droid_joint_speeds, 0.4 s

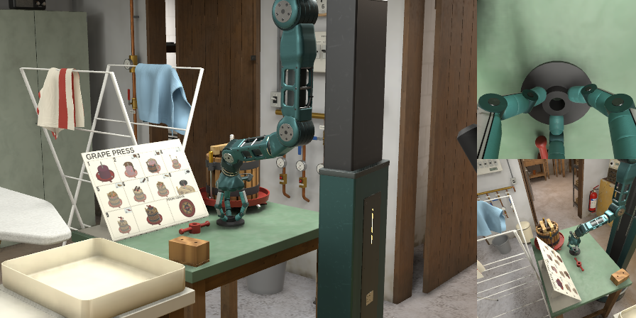R joints 8 -7 85 -29 -47 -132, 371 -82 33, 0 0 -100, -74 67 0, 30, tips 0 -23 152, 21 12 152, -20 12 152. Torso joints 842. Base. Camera -900 1703 621, 56 -81 -18, -82 -57 0

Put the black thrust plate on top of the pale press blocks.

[0.13, 0.04, 0.71, 0.21, -0.68, -0.36, 0.90, 0.000, 0.008, -0.004, -0.012, -0.008, -0.006, 0.012, -0.007, -0.007, 0.000, 0.000, 0.000, 0.000]
